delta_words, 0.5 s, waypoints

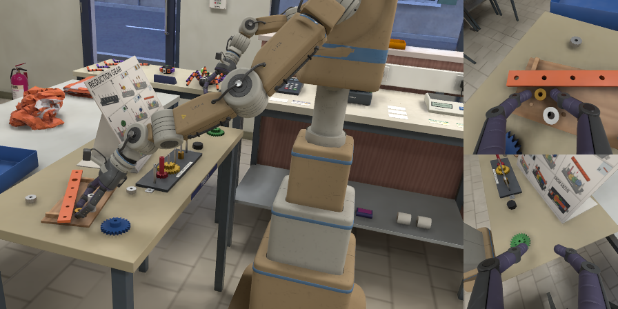R -44 458 1673, -41 77 -49, -77 0 64, 44, tips 0 -30 146, 0 30 147. L -333 573 949, -63 76 -15, -24 0 97, 30, tips 0 24 146, 0 -23 147. Base. Camera 594, 3 39 92, 100 -7 0

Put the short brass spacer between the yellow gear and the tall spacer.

R right 0 close 1t500500500i500500501 L right 1 down 2 tipaway 0 close 22t500492500i500507500
